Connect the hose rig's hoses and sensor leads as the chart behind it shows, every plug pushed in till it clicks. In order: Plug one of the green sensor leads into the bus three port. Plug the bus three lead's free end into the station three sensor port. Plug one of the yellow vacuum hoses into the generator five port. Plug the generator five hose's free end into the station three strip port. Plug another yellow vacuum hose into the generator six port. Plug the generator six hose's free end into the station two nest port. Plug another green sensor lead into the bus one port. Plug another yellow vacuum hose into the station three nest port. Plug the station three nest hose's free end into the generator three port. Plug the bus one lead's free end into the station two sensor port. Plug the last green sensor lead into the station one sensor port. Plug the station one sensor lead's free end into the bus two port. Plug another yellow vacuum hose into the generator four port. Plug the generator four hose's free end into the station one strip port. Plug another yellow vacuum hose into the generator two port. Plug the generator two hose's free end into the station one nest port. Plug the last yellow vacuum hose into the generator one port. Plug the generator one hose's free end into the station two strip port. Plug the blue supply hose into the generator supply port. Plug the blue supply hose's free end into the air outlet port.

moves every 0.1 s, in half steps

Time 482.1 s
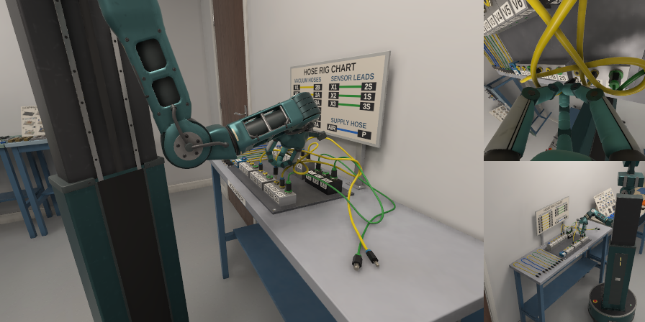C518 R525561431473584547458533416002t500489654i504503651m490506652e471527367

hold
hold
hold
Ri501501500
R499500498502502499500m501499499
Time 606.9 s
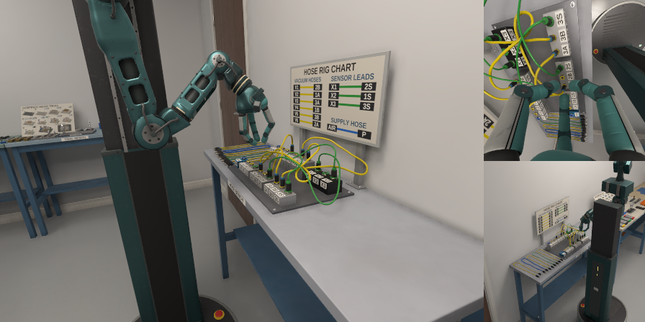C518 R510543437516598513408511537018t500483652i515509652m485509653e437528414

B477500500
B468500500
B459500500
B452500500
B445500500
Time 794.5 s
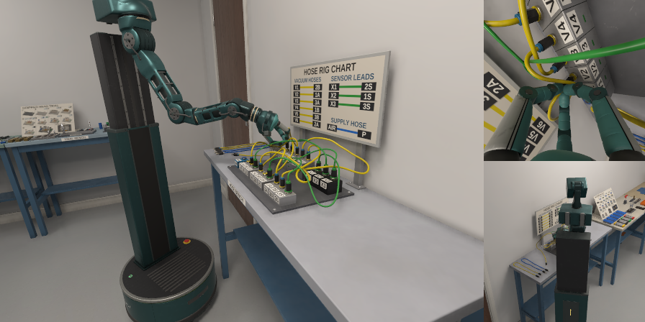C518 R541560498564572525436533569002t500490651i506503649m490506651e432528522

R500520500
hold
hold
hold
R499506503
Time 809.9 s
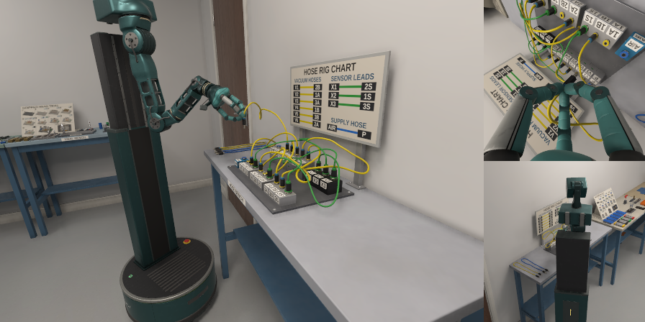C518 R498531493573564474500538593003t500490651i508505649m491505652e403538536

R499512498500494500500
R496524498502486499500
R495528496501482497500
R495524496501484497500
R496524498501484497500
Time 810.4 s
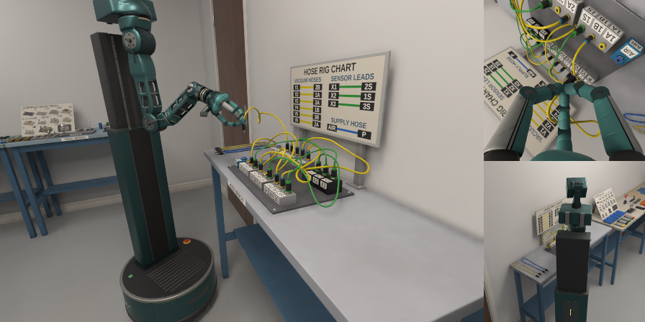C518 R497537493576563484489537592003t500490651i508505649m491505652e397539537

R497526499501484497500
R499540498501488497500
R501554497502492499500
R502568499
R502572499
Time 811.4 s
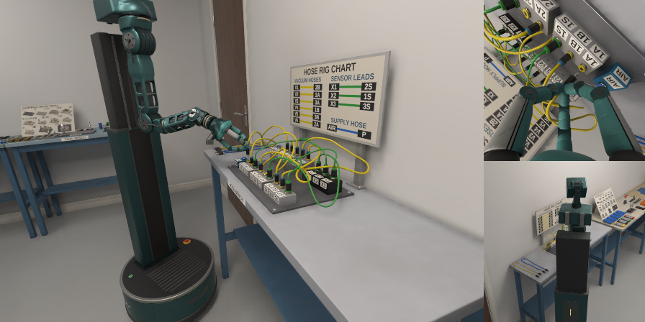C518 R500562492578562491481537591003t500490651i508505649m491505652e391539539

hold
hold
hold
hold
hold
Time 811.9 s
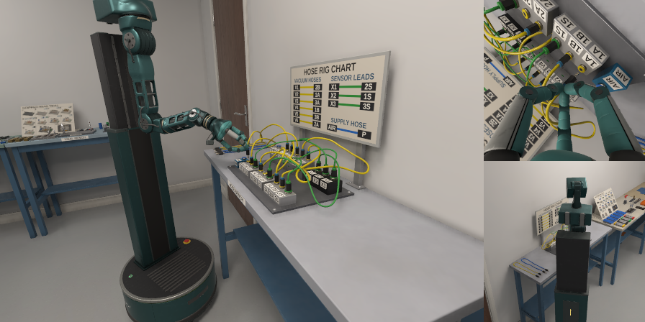C518 R499562492578562491482537591003t500490651i508505649m491505652e391539539

hold
hold
hold
hold
hold
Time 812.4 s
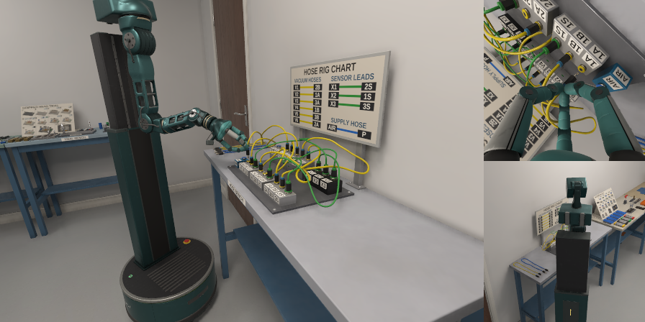C518 R499562492578562491482537591003t500490651i508505649m491505652e391539539

hold
hold
hold
hold
R499508498
R501514497502498499500
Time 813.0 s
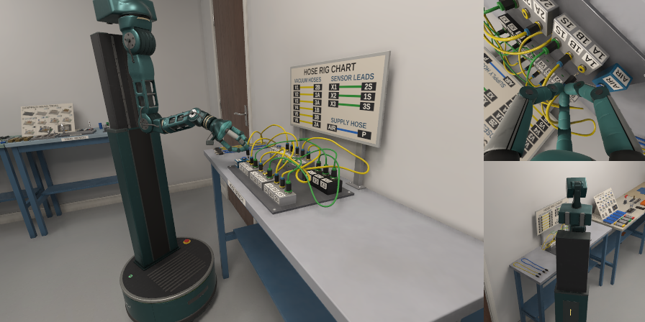C518 R499563492578562491482537591003t500490651i508505649m491505652e391539539

R501514497
R499510498
R500508500
R500508500
R500510500
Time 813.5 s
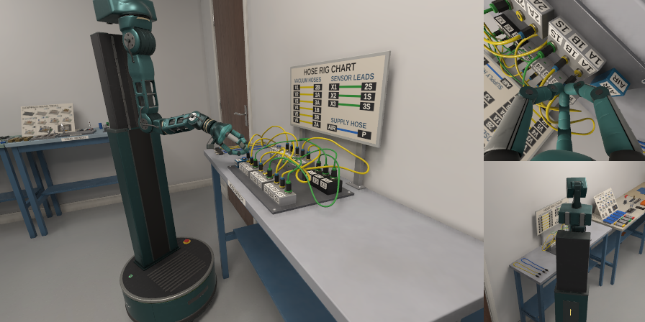C518 R500566492578562492481536591003t500490651i508505649m491505652e391539539

R498512501
R498514501
R498516501
R500518500
R500520500
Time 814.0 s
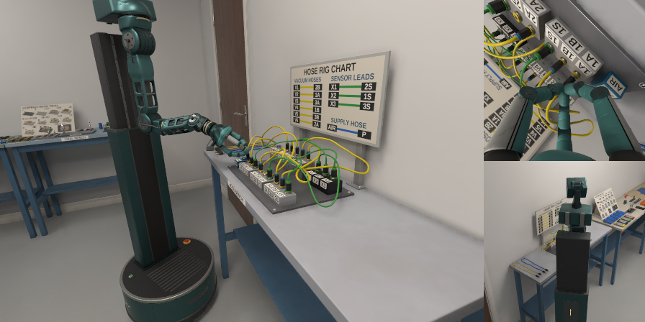C518 R499568492579561492481536591003t500490651i507504649m491505652e390539540

hold
R499514498
hold
hold
hold
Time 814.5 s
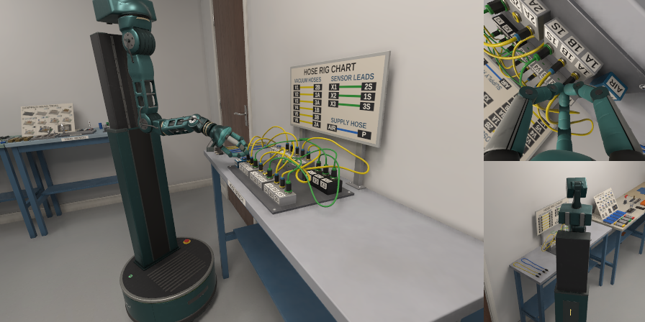C518 R499568492579561492481537591003t500489652i507504648m491505652e390539540

hold
hold
hold
R500504500
R500498500500500504500
R502496499501502516500t500502499i501501501m504498497
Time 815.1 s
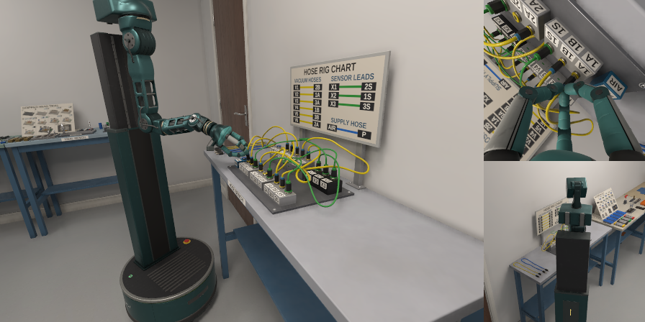C518 R499568492578563492481536591003t500489652i508504649m491505652e391539540

R503496498504502528500t500498500i504502502m499500499
R503496498505500535500t500496501i505503503m496502500
R504494500505500535500t500496501m496502501
R507494500503500536500m496502501
R510494501503500536500m498501500
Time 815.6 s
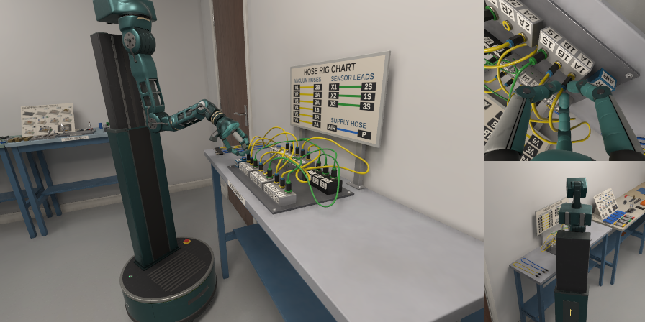C518 R500567492555584494472525593013t500485653i512507652m487508653e402538535

R512492500504502533500
R511492498504502533500
R511494498505502535500
R510494501505500535500
R509494499502500534500
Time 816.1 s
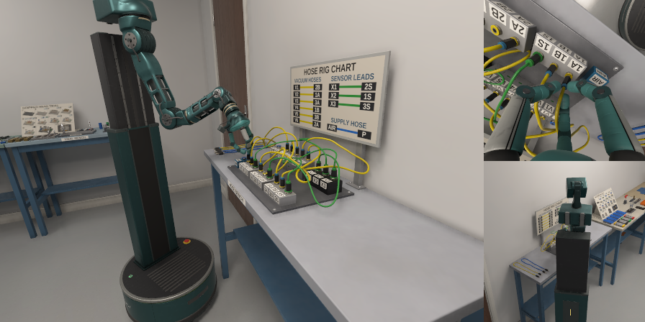C518 R502566492526596497467512594014t500485653i513507652m486508652e420534530

R509496499502500534500t500503500i498499501m502499501
R509496499505502535500t500505500i497498501m504498501
R506496499504502533500t500504500i497498500m504498500
R502498499503500520500t500508496i490494494m510494494
R500502500t500501500i499499500m502499500
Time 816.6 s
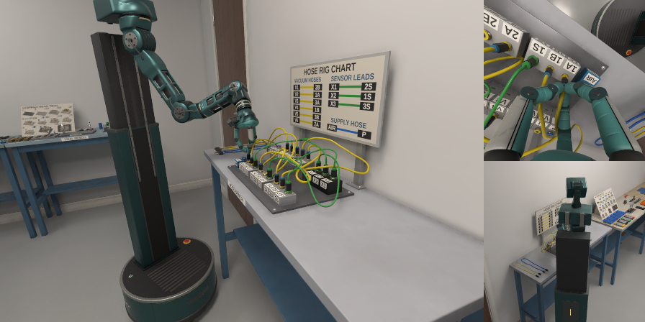C518 R502565492502600500466501594003t500490652i507504651m490506652e435527526

Rm501499500
R498502501t500499501i502501502
R500508500
R500510500m502499499
R500514500i500500499m502499499
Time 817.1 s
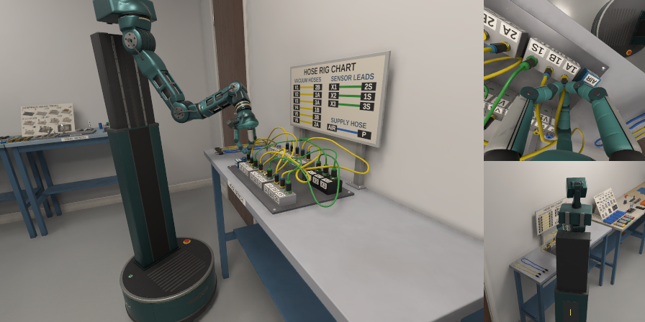C518 R502566492502600500466501594005t500489653i509505653m490506652e434527526

R499518498
R497522499
R496526500t500501499
R498524501
R497520502
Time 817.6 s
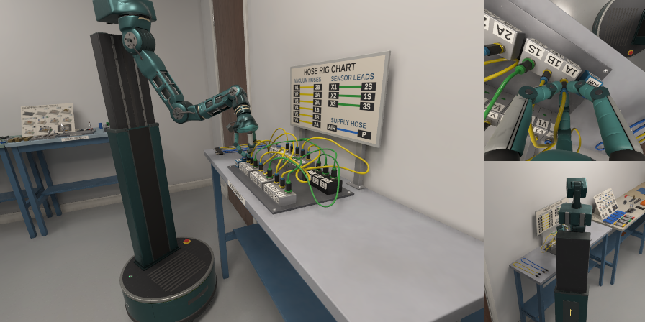C518 R502570492503600500466501594010t500487653i511507653m489506653e433528527

R496514500t500504499m504498499
Rt500504498i497498499
R496506500m505497498
Rt500505498i496498499
hold
Rt500506498m506497497
Ri496498499
R500502500t500507497i496497498m507496496
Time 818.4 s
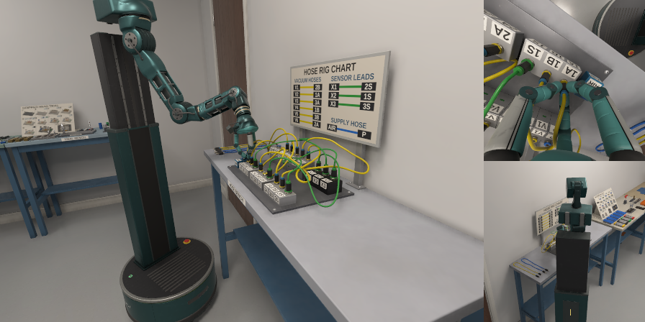C518 R502571492503600499466502594009t500487653i511506653m489507654e433529527

R502500499t500504497i498499498m504498497
R503498498t500499497i502501498m501500497
R502494499i502501498m500500497
R494484501t500498498i502501498m500500497
R485472502i502501499m499500498
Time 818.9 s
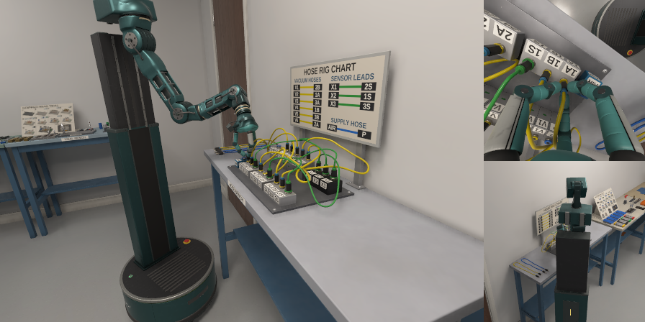C518 R501568492502600500466501594013t500485650i513507651m488507651e433528527

R476458503498500497500t500498500i502501501
R474446504497500492500t500498501i500500501
R473434505499500487500t500505498i490494495m508495496
R470424505498500482500t500498502i501500501m497502503
R468418506497500480500t500502500i495497498m502499500
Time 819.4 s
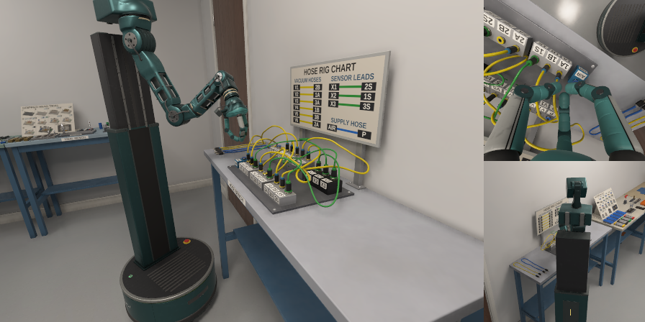C518 R494551493514599497467507594010t500485651i510506650m489506650e428531528

R468422506497500483500t500509496i488493493m510494494
R480452503498500489500t500498501i504502502m497502502
R494484501
Ri509505504
hold
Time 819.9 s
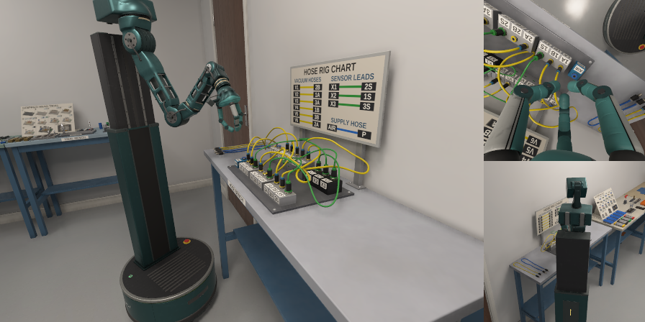C518 R491543494521598496467511594016t500483652i514508652m486508652e426532528

R502500499
hold
hold
hold
R513526499501500509500
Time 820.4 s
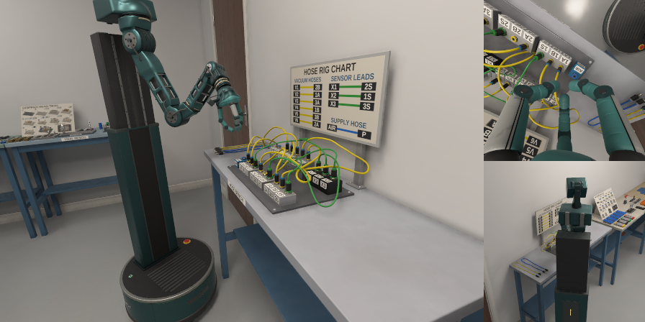C518 R491543493520598496467510594018t500483652i515509653m486508652e426532528

R524552497502500515500
R531566497504500521500
R535568495504500521500
R533560496503500517500
R528550496502500511500
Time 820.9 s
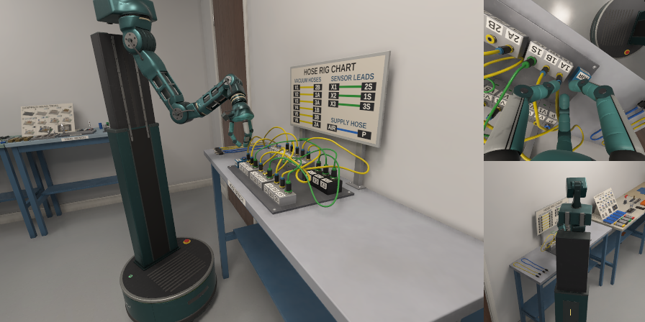C518 R499560493503600500466501594018t500483652i515509653m486508652e433528527

R523538495
R517526497
R508512497
hold
R500500500
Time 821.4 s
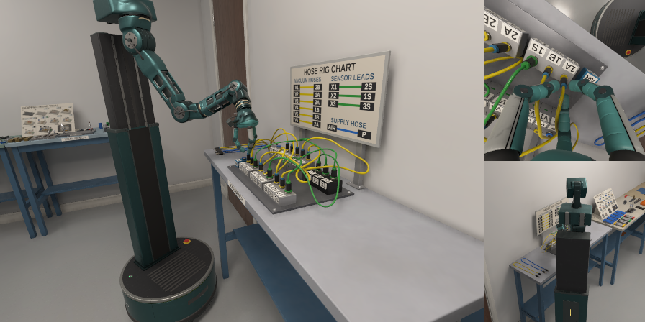C518 R502565492502600500466501594018t500483652i515509653m485508652e435527526

Rt500502500i497499500m502499500
Rt500505500i496497500m504498500
Ri495497500
Rt500504500m504498500
Rt500508496i489494494m511494494
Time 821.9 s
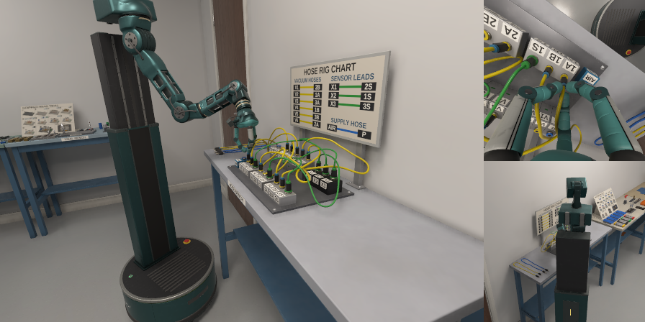C518 R502565492502600500466501594007t500488652i510506652m490506653e435527526

Rt500502500i499499500m502499500
Rt500505498i494496497m507496496
R500500500t500509495i489494493m513493492
R500502500t500512494i486492491m516491490
R500504500t500510495i489493493m513492492
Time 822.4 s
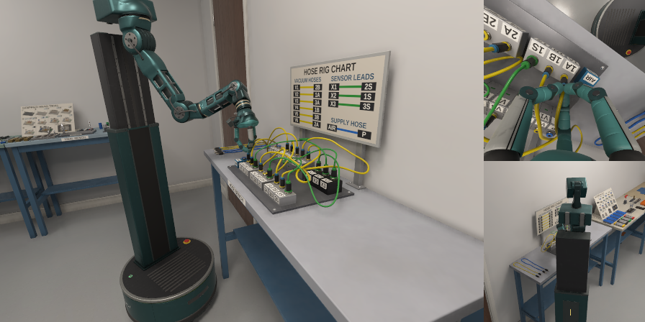C518 R502565492502600500466501594002t500490652i507504651m491505652e435527526

R500504500m513493493
R499506498t500509496i490494494m512493493
R497510499
R498516501
R498524501t500508496i491495495m511493494
R498528501
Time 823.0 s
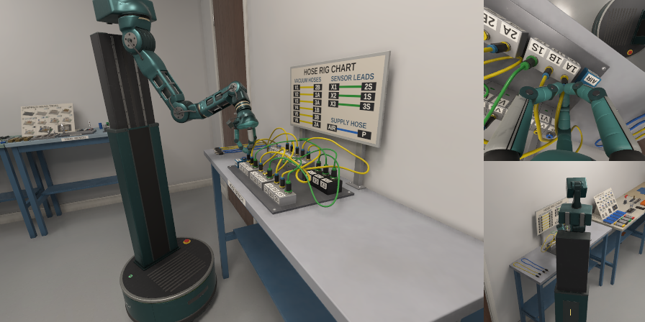C518 R502566492503600499466502594002t500490652i507504651m491505652e434528526

R496532500m511494494
R494534501i490494494m512493493
R496532500t500509496
R496528500t500505498i494496497m508495496
R494528501t500504499i495497498m506496498
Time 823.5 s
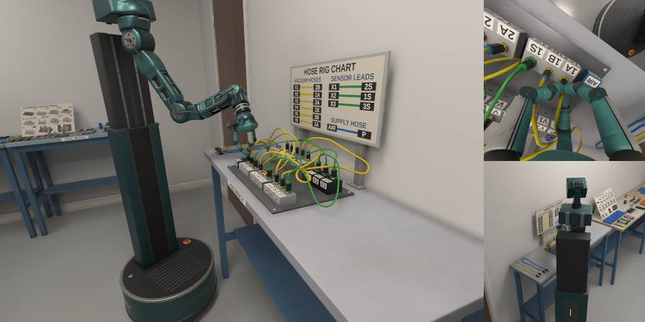C518 R502568492504600499466502594002t500490651i507504651m491505651e434528527

hold
hold
R498512501
R502498499i496497498m506496497
R502496499t500502499i498499499m503498498
